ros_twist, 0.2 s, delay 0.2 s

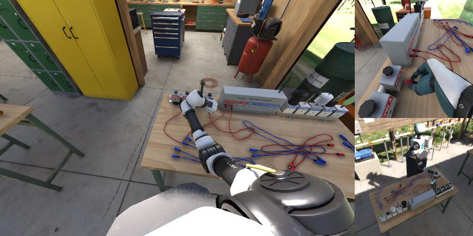R 552 -460 68, 54 -31 -78, -58 -81 -9, 1, tips 15 35 125, 16 58 126, 6 45 64, -10 43 56, -22 42 52. Base. Head -22 48. Camera 72 -33 635, 61 -25 -75, -37 -93 0

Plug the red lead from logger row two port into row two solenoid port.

twist: {linear: {x: -0.081, y: 0.044, z: -0.078}, angular: {x: -0.25, y: 0.18, z: 0.00}}
gripper: {position: 0.000}
thumb: {thumb_x: 0.005, thumb_y: -0.003, thumb_z: -0.004}
index: {index_x: -0.002, index_y: 0.007, index_z: 0.001}
middle: {middle_x: 0.000, middle_y: 0.000, middle_z: 0.000}
ring: {ring_x: 0.000, ring_y: -0.006, ring_z: 0.006}
little: {little_x: 0.000, little_y: 0.000, little_z: 0.000}
cmd_vel: {linear: {x: 0.000, y: 0.000}, angular: {z: 0.00}}
head: {pan: 0.00, tilt: 0.00}
